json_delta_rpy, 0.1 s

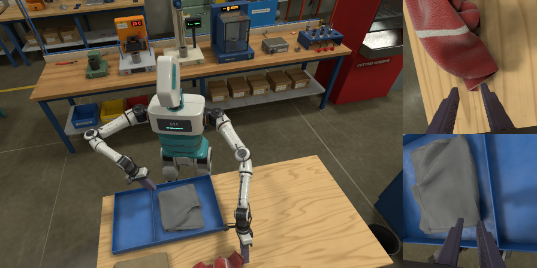R 414 -112 140, -2 42 -91, 2 -91 -42, 24. L 704 443 41, 42 13 -90, -85 -30 -44, 40. Base. Camera 1172 339 1386, -70 -12 -70, -13 99 -4

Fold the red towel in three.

{"left": {"position": {"x": 0.0, "y": -0.1, "z": -1.0}}}
